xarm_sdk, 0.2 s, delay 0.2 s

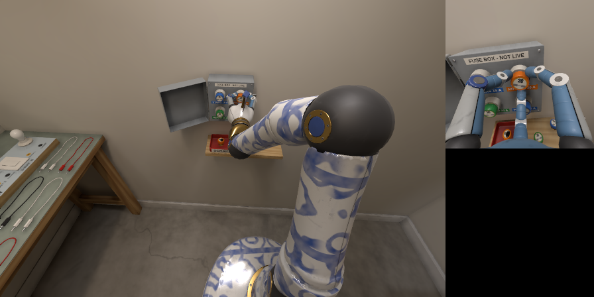R 645 46 279, 99 -11 1, -9 -80 -60, 30, tips 0 -22 147, 23 6 146, -18 15 146. Base. Camera 20 147 677, 68 -4 -73, -5 -100 0
arm.set_servo_cartesian([644.8, 45.7, 279.4, -89.5, -53.3, -97.0])
arm.set_gripper_position(182)
arm.move_thumb(0.0, -22.4, 146.8)
arm.move_index(23.0, 5.6, 146.4)
arm.move_middle(-18.3, 14.8, 146.4)
base.move(0.0, 0.0, 0.0)

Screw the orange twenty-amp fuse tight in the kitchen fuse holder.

arm.set_servo_cartesian([618.4, 52.0, 278.8, -89.5, -54.0, -97.5])
arm.set_gripper_position(298)
arm.move_thumb(0.0, -35.6, 146.0)
arm.move_index(30.8, 14.4, 146.3)
arm.move_middle(-29.1, 19.2, 146.3)
base.move(-0.1, 0.0, 0.0)
